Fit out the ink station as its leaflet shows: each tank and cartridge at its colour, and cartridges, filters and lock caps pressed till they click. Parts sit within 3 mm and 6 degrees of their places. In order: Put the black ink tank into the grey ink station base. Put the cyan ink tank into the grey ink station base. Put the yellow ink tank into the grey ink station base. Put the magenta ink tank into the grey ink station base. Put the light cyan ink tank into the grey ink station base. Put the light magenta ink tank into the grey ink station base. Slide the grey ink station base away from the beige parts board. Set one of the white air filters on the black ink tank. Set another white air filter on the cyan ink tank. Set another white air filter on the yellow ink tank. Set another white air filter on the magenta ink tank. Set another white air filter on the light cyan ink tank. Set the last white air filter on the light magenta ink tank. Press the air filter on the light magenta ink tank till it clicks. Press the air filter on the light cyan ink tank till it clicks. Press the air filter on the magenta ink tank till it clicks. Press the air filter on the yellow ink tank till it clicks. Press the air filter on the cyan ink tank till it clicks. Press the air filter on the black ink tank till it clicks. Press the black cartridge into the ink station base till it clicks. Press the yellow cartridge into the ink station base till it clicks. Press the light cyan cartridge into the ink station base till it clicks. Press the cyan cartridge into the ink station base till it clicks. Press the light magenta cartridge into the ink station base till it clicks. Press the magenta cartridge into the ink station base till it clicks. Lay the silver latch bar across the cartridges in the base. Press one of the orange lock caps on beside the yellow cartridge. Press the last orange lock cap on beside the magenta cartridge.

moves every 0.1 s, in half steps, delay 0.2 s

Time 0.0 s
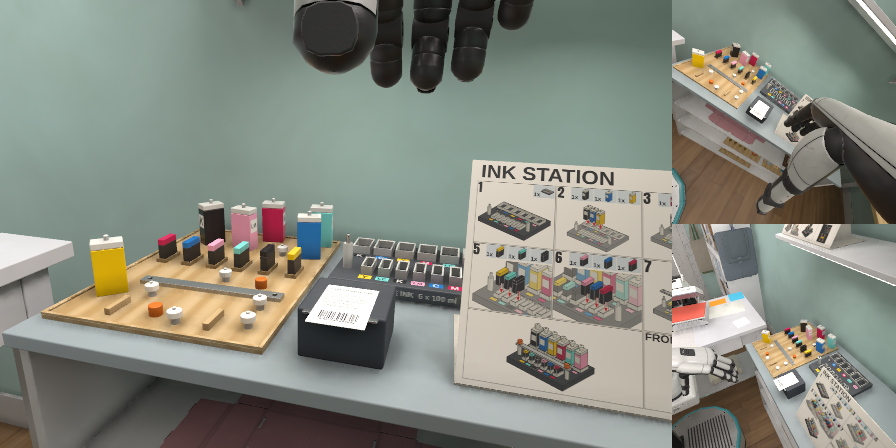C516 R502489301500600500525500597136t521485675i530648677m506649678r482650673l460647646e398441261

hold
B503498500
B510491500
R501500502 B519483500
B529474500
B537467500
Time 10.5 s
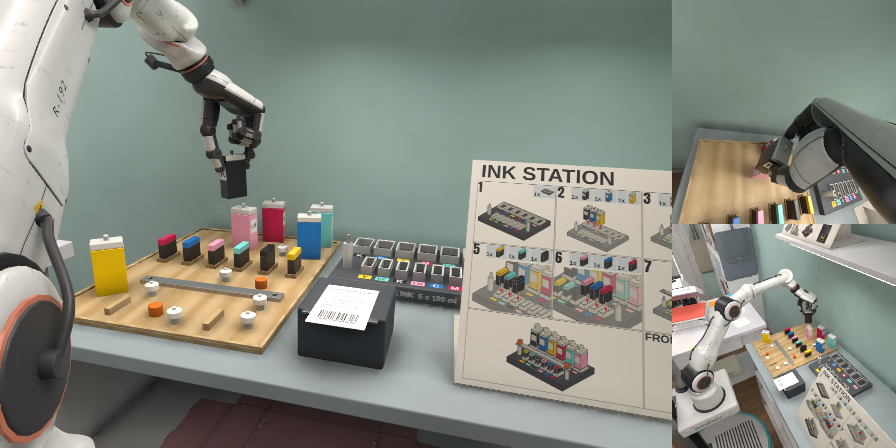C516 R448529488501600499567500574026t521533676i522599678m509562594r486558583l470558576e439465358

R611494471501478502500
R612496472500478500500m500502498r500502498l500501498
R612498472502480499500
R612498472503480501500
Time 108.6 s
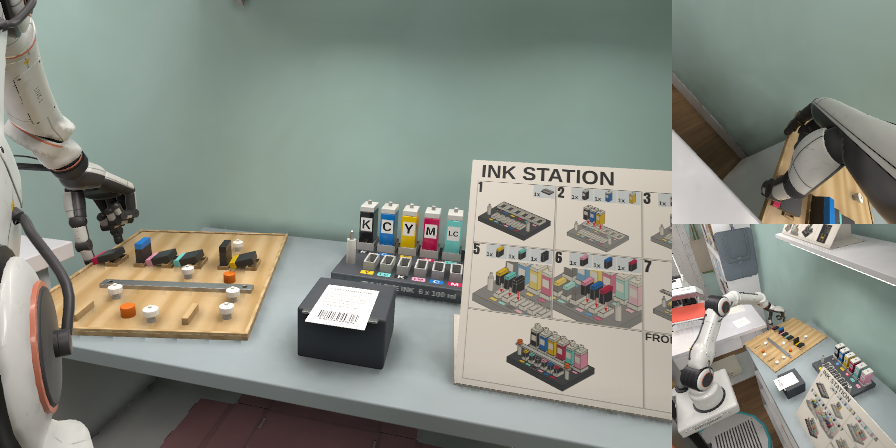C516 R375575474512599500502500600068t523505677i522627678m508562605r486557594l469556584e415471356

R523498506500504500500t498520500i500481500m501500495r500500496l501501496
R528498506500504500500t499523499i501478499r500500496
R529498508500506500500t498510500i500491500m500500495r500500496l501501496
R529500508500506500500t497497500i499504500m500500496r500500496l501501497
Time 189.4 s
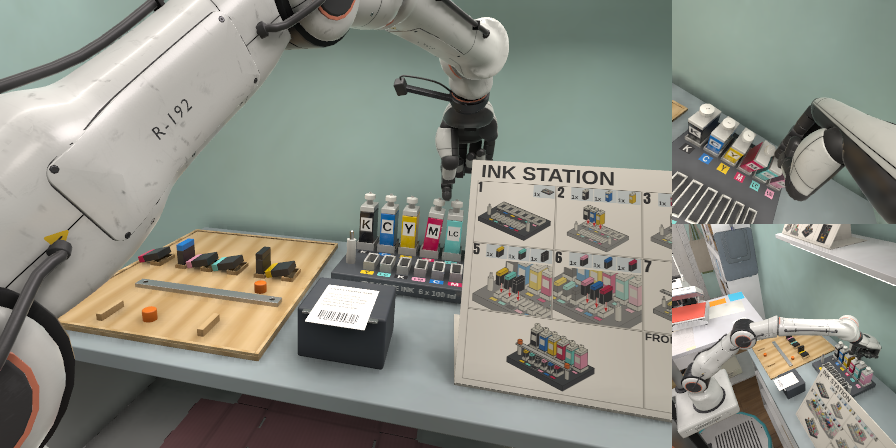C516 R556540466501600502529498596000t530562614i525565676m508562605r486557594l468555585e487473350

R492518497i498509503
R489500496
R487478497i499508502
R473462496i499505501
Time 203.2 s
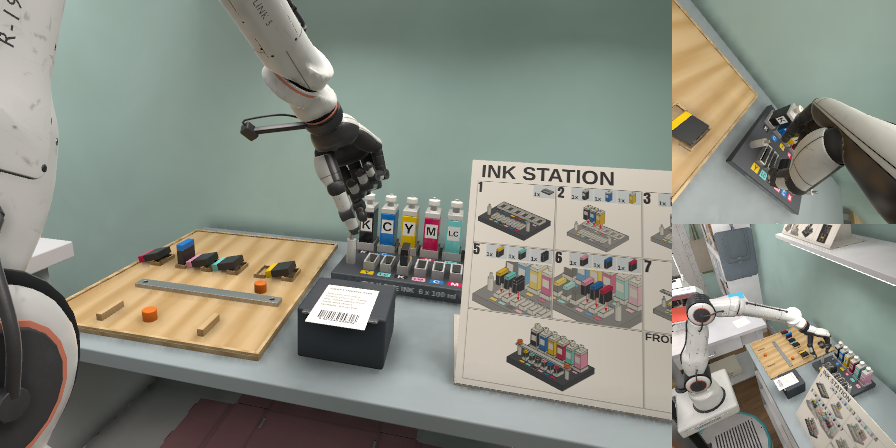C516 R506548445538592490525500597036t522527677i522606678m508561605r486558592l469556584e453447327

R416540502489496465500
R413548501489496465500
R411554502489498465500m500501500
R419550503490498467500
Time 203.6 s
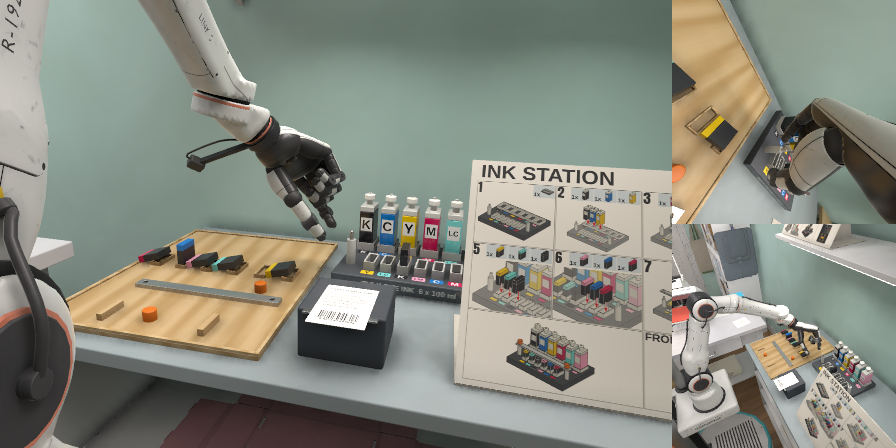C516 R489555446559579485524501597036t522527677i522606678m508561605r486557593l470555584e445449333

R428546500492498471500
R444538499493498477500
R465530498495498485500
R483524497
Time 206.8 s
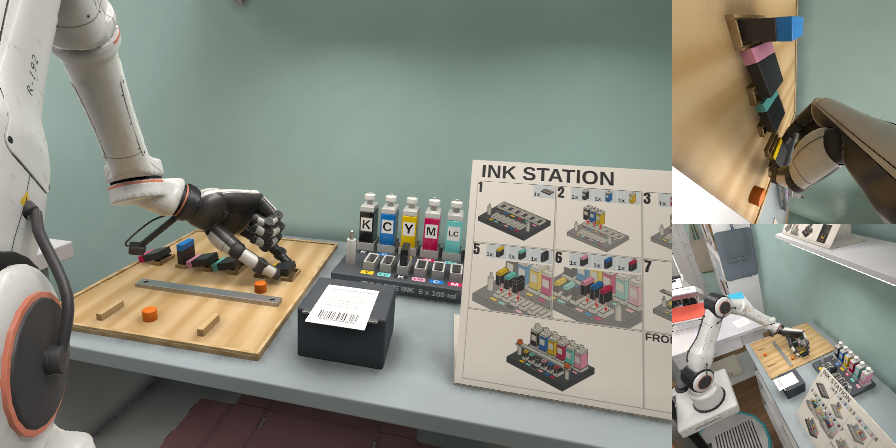C516 R471573447578560483522500598026t521534677i522599678m509562605r486557593l470555584e433460351

Rt501501500i500498500
Rt500505499i500494498m500500499r500500499l500501499
Rt501510498i501489497m500500495r500500496l501501497
Rt501513497i501487497l501501496
Rm500500495r500500496l501501496
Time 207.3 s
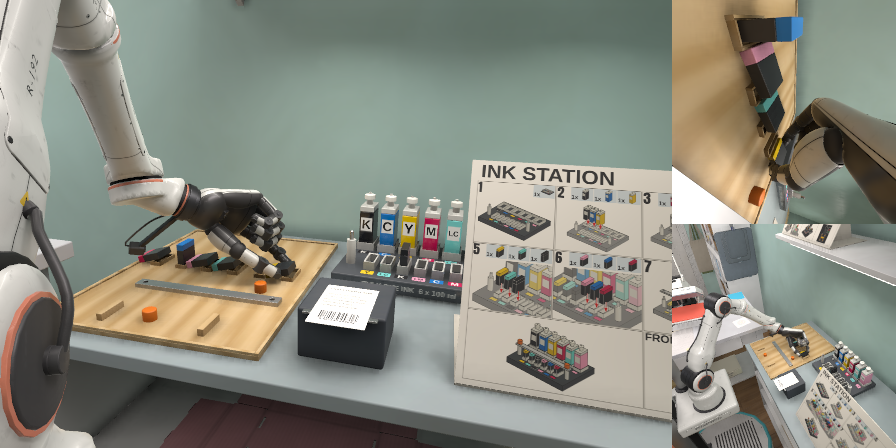C516 R471573447578560483522500598023t521535677i522596678m509562604r486557593l470556584e433460351

Rt501513497i501487497m500500496r500500496l501501496
Rm500500496r500500496
Rm500500496r500501496l500501497
Ri502487497m500500496r500501496l500500497
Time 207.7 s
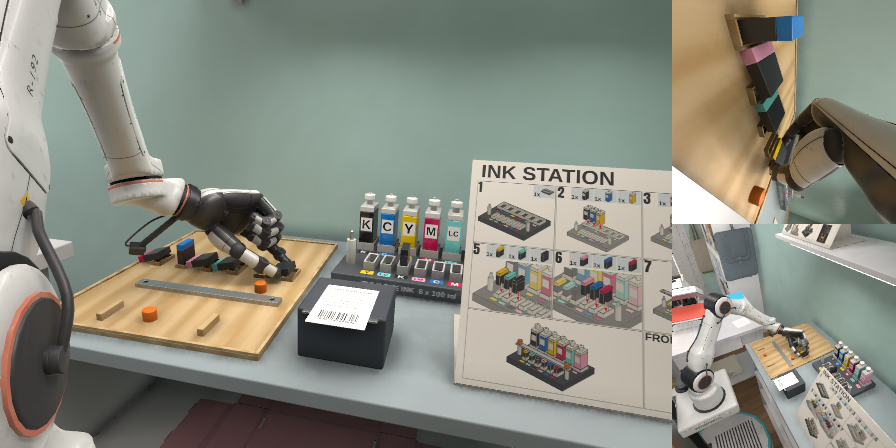C516 R472573447578560483522500598022t521536676i521596678m509562598r486557587l470557579e433460351

R502488499501500502500m500500496r499501496l500501497
R501470502501502506500m500500496r499501496l500501497
R500462504504504516500m500501496l500501497
R502472508506506526500
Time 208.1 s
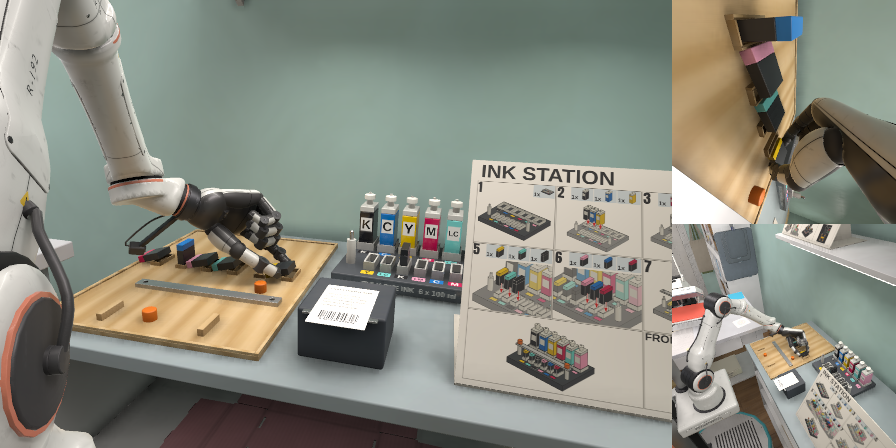C516 R471572447577561483522500598022t521536676i522596678m509562593r486558583l470558575e434459349

R504482512507506532500m500502498r500502498l500501499
R503486514509506536500
R502486513510508537500
R504488512510508537500
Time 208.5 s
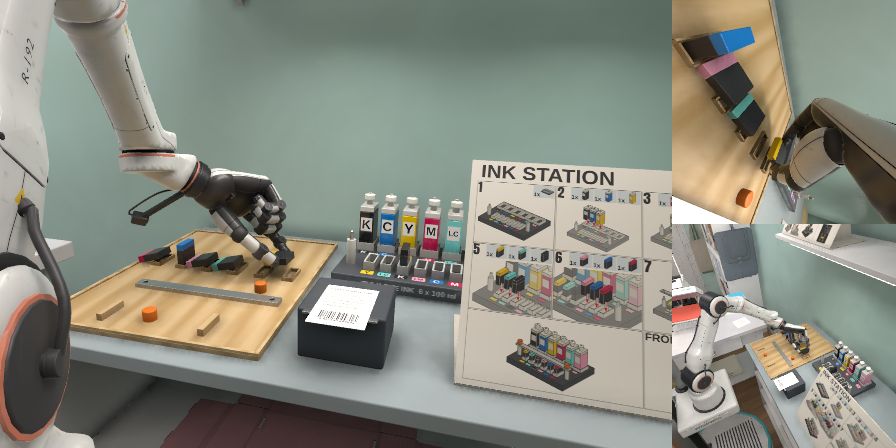C516 R471568450563575483526501597023t521536676i521596678m509564589r486560580l469559572e438455344

R504490512512508537500
R504490512512508537500
R504490512513506538500
R504490512515506537500
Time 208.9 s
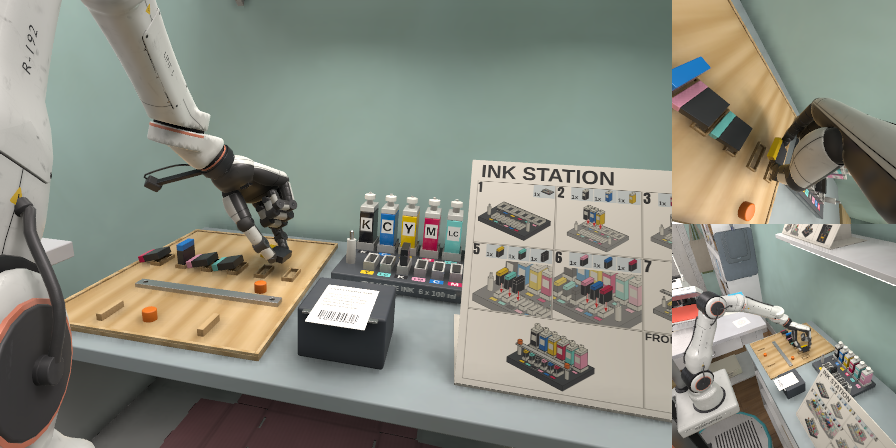C516 R470567453540591486531501595023t521536676i521596678m509564589r486560579l469559572e443452340

R505492509514508536500
R505494511514508536500
R504494512515508535500
R503494510515508535500
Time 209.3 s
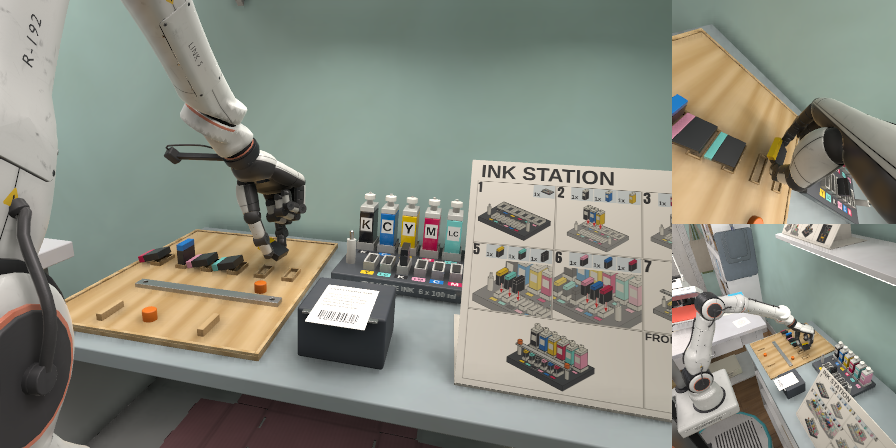C516 R469566457513599494536501593023t521536676i521596678m509564589r486560579l469559572e448451337

R502496508515506533500
R504498507513506529500
R503500505513506525500
R502502504512504523500
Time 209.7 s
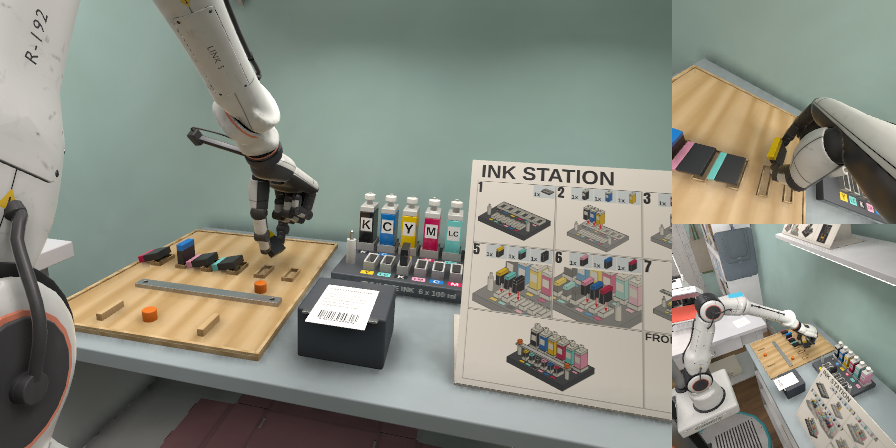C516 R468565460489599505540500592023t521536676i521596678m509564589r486560579l469559572e452451336

R502504504510504520500
R502504504509504518500
R499504503510504520500
R500502504510504520500
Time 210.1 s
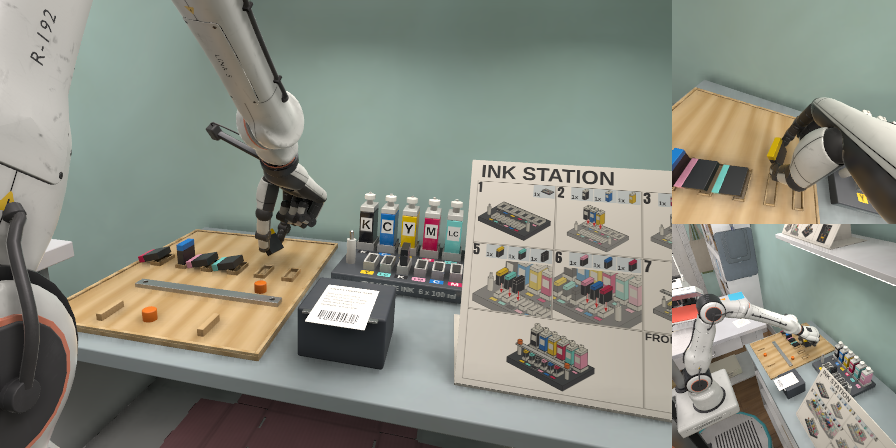C516 R468565462475596512543500590023t521536676i521596678m509564589r486560579l469559572e454451336

R500502504510504520500
R498502505510504520500
R499504507512506523500
R499504507514506527500
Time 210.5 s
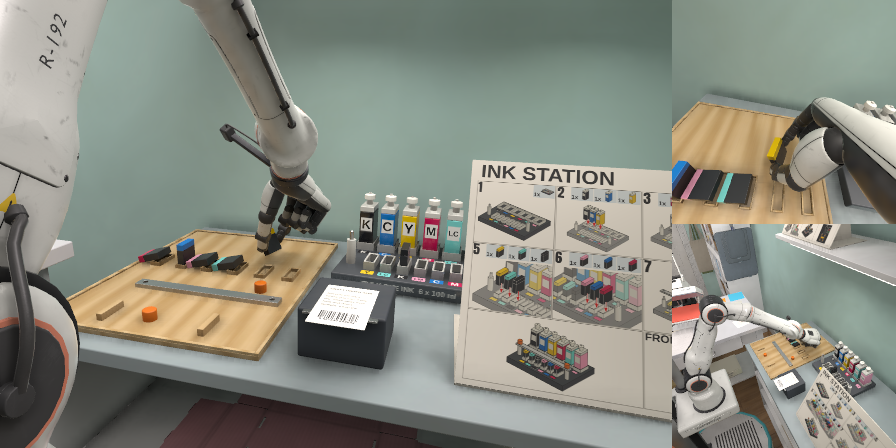C516 R467566464461590520546499589023t521536676i521596678m509564589r486560579l469559572e457452338

R502506508516506528500
R500506509520508530500
R501506511520508530500
R500504509515506526500
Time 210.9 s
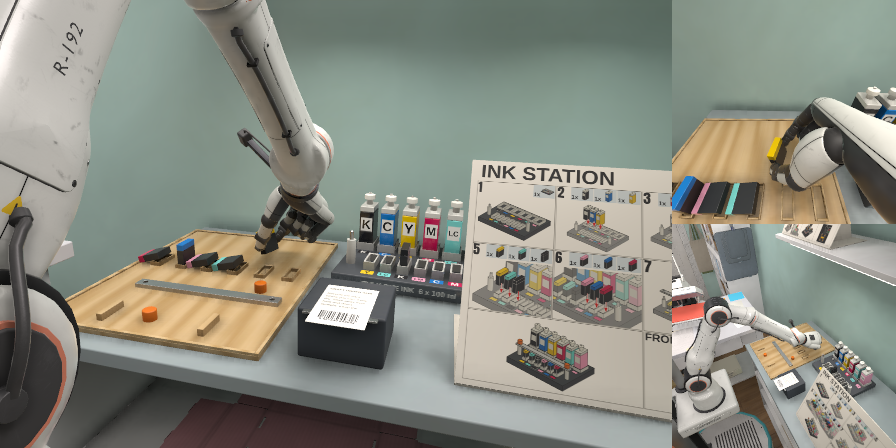C516 R466567467446578531549499587023t521536676i521596678m509564589r486560579l469559572e461455341

R500506504513506520500
R499508503509504513500
R500506500505502506500
R500502500
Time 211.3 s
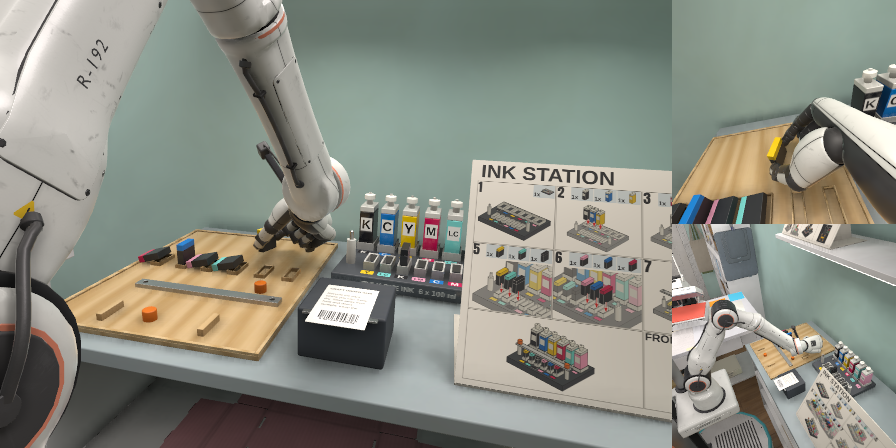C516 R465568469436564542554499584023t521536676i521596678m509564589r486560579l469559572e465458345

hold
R499498498
hold
hold
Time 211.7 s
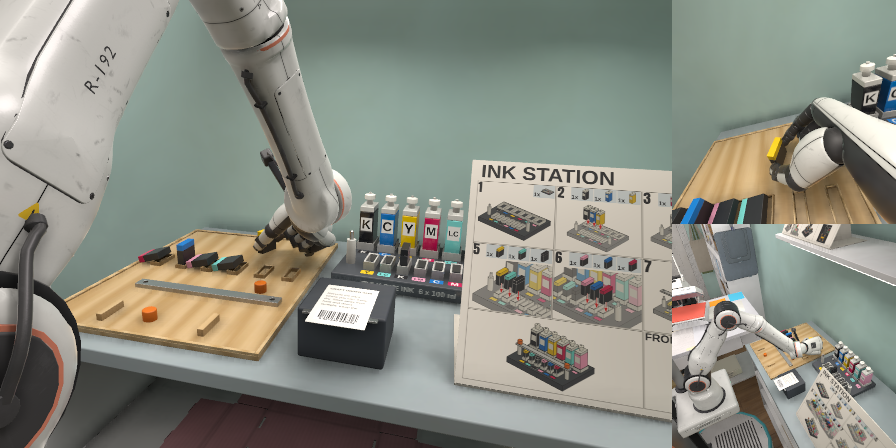C516 R465568470435562543554498584023t521536676i521596678m509564589r486560579l469559572e465459346

hold
hold
R499498498
R496498497
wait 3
R501502497501500502500
R501508497
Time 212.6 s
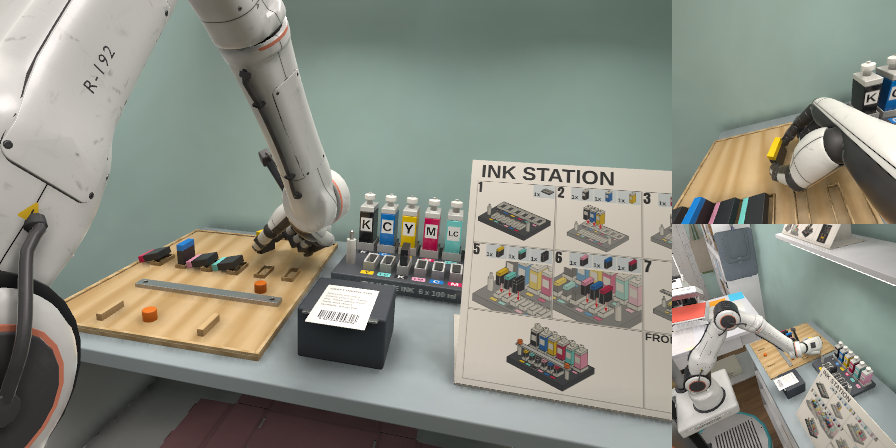C516 R465568470435562543554498584023t521536676i521596678m509564589r486560579l469559572e465459346

R501510497
R501508497
R501506497
R499506498
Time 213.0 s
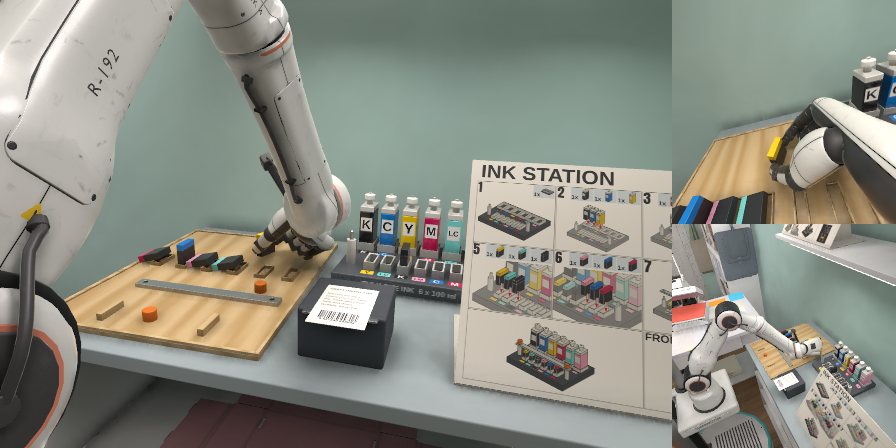C516 R465570470434562543554498584023t521536676i521596678m509564589r486560579l469559572e465460347

hold
R499500498
hold
hold
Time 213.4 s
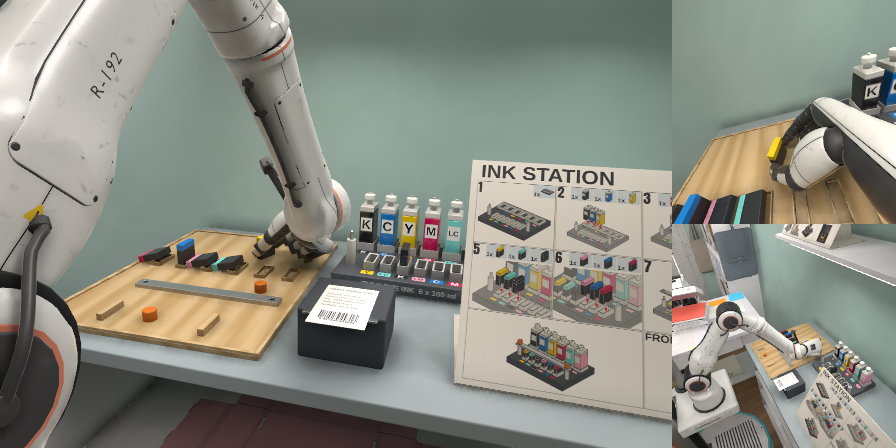C516 R465572470435562543554498584023t521536676i521596678m509564589r486560579l469559572e466460348

hold
Rt500506499i501493499
R502496499t499500500i500499500
Rt500499500i500501500
R499496498498500501500t500498500i500502500
R497494499493498495500t501498500i500502500
R498492501487494488500t500498500i500503500
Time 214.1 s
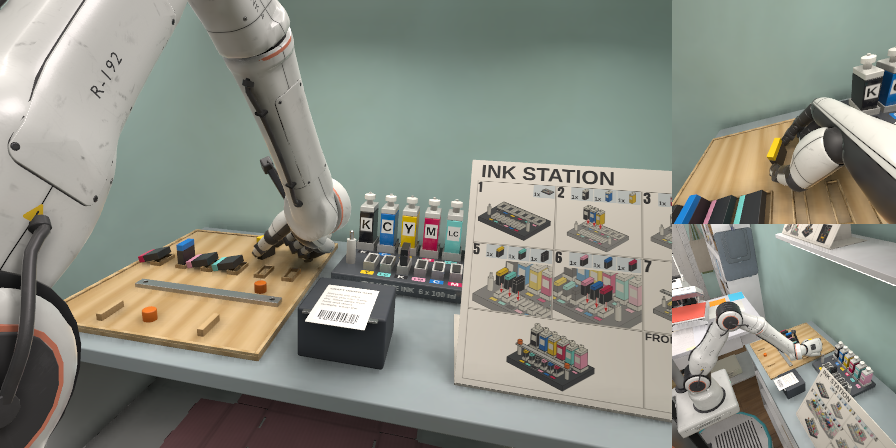C516 R465571470434562543554499584026t521534677i521598678m509564589r486560579l469559572e466460348

R497490504483492484500t500492500i500508500m500498506r500500504l501497503
R497490504478492480500i500508500m500497510r500498505l501497505
R497488504480494479500m500497511r500496506l501497508
R497488504483496480500t501498500m500500509r500498507l501499506
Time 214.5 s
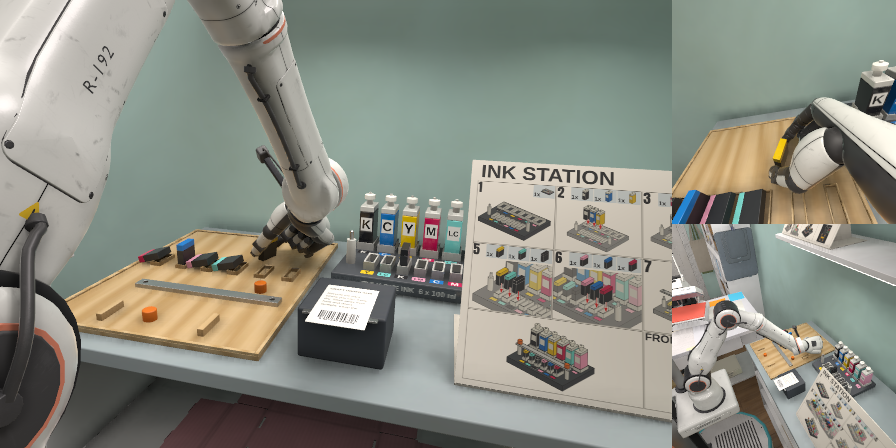C516 R464571470440573531550504587035t521528677i521605678m509562594r486559583l469557575e463458346

R496492502485496483500m500501506l501499504
R497490504486498482500m500501504r500500506l500500502
R496492502487498484500r500500503l500500503
R496492500488498486500r500500503
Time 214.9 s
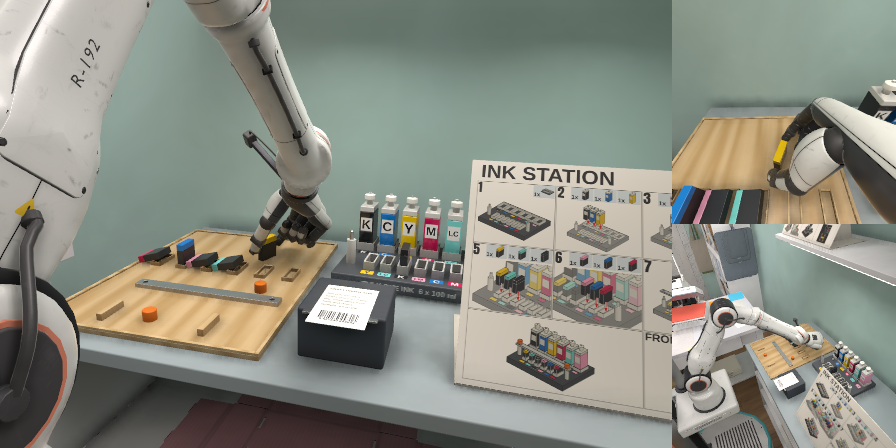C516 R464570470450584520549508587038t522526677i521607678m509562604r486557590l470555582e460457345

R496494500490500485500m500500501r500500502l501500502
R496494500489500483500
R496494500489500483500
R496494500491500482500
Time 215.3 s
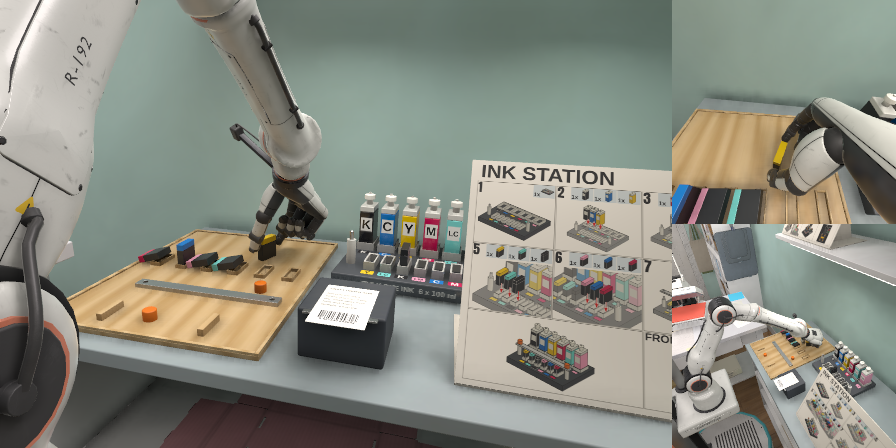C516 R464569470458590514549510586038t522525677i521607678m509562605r486557593l470555584e457456345

R494494501492500479500
R494494501492500479500
R493494499491502478500
R493494499492502475500
